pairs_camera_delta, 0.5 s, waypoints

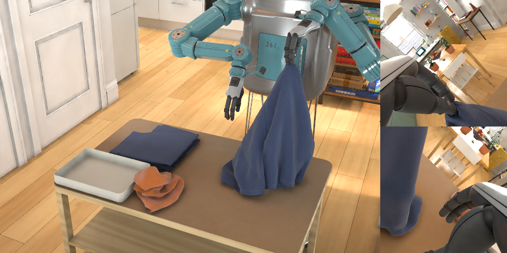R 168 -52 1848, 0 88 47, -42 43 -80, 60, tips 15 9 124, 21 84 125, 4 84 126. L 331 -221 1595, -19 95 24, 61 -8 79, 0, tips 15 -44 126, 22 -58 126, 4 -54 126. Base. Camera 1829, 0 -88 -47

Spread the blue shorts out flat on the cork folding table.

R: position x=+0 y=+0 z=+0 grip=-1 thumb thumb_x=+0 thumb_y=+0 thumb_z=+0 index index_x=+0 index_y=+1 index_z=+0 middle middle_x=+0 middle_y=+0 middle_z=-1 | L: position x=-1 y=-58 z=-36 rotation rx=-3.3 ry=-1.6 rz=+2.8 thumb thumb_x=+1 thumb_y=-17 thumb_z=-6 index index_x=-1 index_y=+11 index_z=-4 middle middle_x=+1 middle_y=+6 middle_z=-3 | base forward=+0 left=+0 turn_left=+0.0
